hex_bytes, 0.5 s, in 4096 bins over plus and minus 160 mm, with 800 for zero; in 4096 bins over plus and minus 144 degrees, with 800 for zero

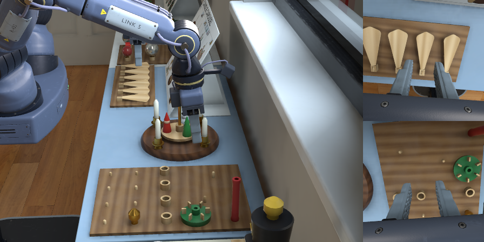R 28 580 1110, 12 99 1, 5 1 -100, 34. L -144 619 1698, 0 100 0, 6 0 -100, 30. Base. Camera 743, 0 44 90, 100 1 0

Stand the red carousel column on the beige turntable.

AAFCEB931800838805B0C7FF8067FF800800800BA2800800800
